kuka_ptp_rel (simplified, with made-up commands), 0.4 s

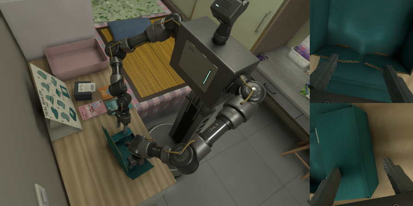R joints 51 32 -91 97 -38 -34 132, 468 -106 79, 28 36 -89, 3 -93 -36, 68. L joints 69 11 -111 74 -60 -13 63, 496 122 67, 1 1 -100, -100 1 -1, 74. Torso joints 928. Base. Camera 750 399 1227, -41 -40 -82, -82 56 14

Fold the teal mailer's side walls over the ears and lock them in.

R: PTP_REL {A1 1.16, A2 -8.65, A3 -2.74, A4 -6.08, A5 -8.94, A6 -8.26, A7 7.61}
R: GRIP(46.0)
L: PTP_REL {A1 -0.01, A2 -0.10, A3 -0.01, A4 -0.12, A5 -0.02, A6 0.03, A7 0.00}
L: GRIP(75.9)
